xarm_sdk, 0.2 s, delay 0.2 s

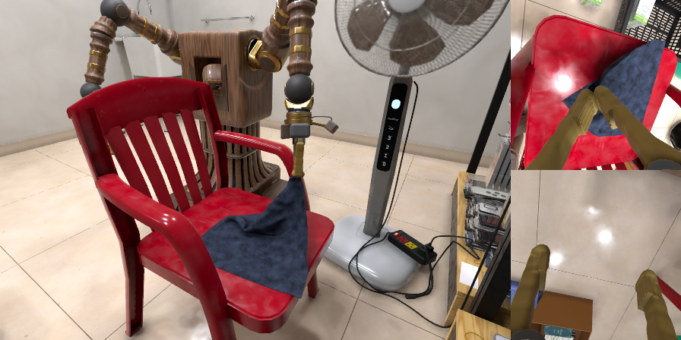R 475 -239 452, 0 0 -100, 0 100 0, 100. L 390 530 521, 27 18 -95, 81 49 33, 0. Camera 987 797 826, -75 -50 -42, -56 83 0
right.set_servo_cartesian([474.8, -238.9, 452.4, -180.0, -0.1, 180.0])
right.set_gripper_position(850)
left.set_servo_cartesian([389.6, 530.2, 520.7, 160.9, -0.9, 121.3])
left.set_gripper_position(0)

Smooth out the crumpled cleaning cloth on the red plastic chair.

right.set_servo_cartesian([474.9, -238.7, 452.6, -180.0, -0.1, 180.0])
left.set_servo_cartesian([421.1, 576.0, 531.0, 157.7, 0.3, 123.3])
